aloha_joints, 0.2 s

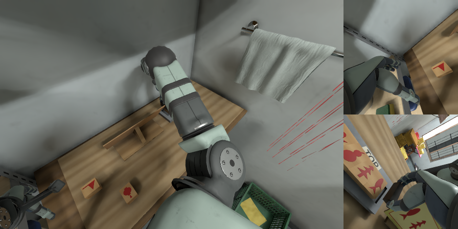R joints 121 27 -22 64 27 -92 126, 396 -496 958, 4 19 -98, -98 22 0, 50, tips 13 7 105, 20 70 105, 5 70 105, -8 36 47. L joints 153 12 56 132 52 -2 24, 411 60 1057, -1 0 -100, -100 -1 1, 81, tips 13 10 103, 18 -89 104, 3 -89 105, -11 -90 102. Torso joints 736. Base. Head -59 49. Camera 96 -69 1467, 34 -56 -75, -85 -52 0
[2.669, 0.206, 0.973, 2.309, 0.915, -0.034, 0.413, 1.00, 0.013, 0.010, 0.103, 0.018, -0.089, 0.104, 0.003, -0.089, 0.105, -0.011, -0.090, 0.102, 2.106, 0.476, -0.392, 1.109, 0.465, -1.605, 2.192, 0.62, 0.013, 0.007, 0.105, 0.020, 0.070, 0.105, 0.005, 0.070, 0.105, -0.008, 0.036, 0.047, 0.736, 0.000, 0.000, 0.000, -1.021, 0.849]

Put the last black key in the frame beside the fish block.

[2.670, 0.206, 0.973, 2.309, 0.915, -0.033, 0.413, 1.00, 0.013, 0.010, 0.103, 0.018, -0.089, 0.104, 0.003, -0.089, 0.105, -0.011, -0.090, 0.102, 2.101, 0.484, -0.377, 1.114, 0.471, -1.586, 2.196, 0.44, 0.014, 0.034, 0.100, 0.019, 0.056, 0.103, 0.004, 0.056, 0.102, -0.008, 0.036, 0.047, 0.736, 0.000, 0.000, 0.000, -1.019, 0.849]
